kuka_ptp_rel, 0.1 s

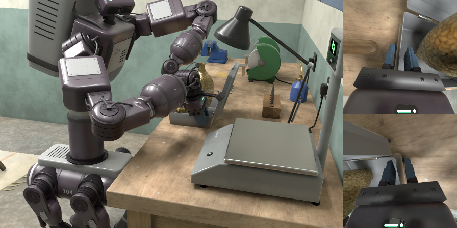R joints 54 58 -36 122 60 -82 66, 599 -174 920, 32 26 -91, 0 -96 -27, 25. L joints 118 44 -120 138 -159 82 146, 534 71 928, 78 -11 -62, 0 -99 17, 25. Torso joints 173. Camera 792 -1478 1416, -22 91 -34, 97 24 3

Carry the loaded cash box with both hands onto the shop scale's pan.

R: PTP_REL {A1 0.16, A2 0.03, A3 0.08, A4 0.15, A5 0.01, A6 -0.13, A7 0.13}
L: PTP_REL {A1 0.32, A2 0.05, A3 -0.02, A4 0.20, A5 0.11, A6 0.10, A7 0.08}
SET_torso({t1 -0.9})
